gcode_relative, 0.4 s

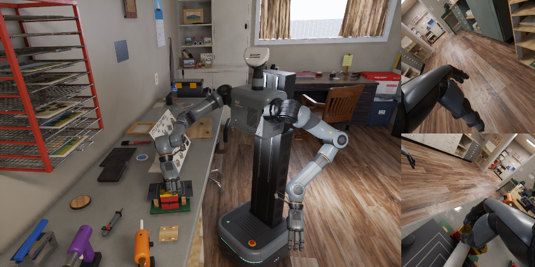R 631 64 865, 0 -1 -100, 29 96 -1, 20, tips 17 27 123, 25 63 124, 6 63 124, -13 40 66. L 241 435 634, 0 -1 -100, -71 -70 1, 96, tips 17 13 122, 29 -106 123, 6 -107 125, -18 -107 121. Base. Camera 1057 925 1568, -51 -76 -41, -82 57 -4

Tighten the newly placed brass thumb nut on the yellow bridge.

T1 G91 G1 X-0.4 Y1.6 Z0.2 A-0.2 B0.1 C-29.8 S1.6
T1 M100 (thumb) 2.0 15.1 -7.5
T1 M100 (index) 0.0 -7.7 -2.7
T1 M100 (middle) 0.0 -7.6 -2.8
T1 M100 (ring) -0.1 0.0 -3.6
